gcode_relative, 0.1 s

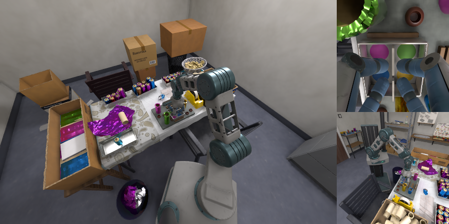R 514 295 69, 0 0 -100, 100 5 0, 25, tips 0 -22 157, 21 0 157, 0 22 157, -22 0 157. Base. Head 19 54. Camera 9 186 765, 56 19 -81, 32 -95 0

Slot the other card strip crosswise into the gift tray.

G91 G1 X0.0 Y0.0 Z7.0 A0.0 B0.0 C0.0 S25.6
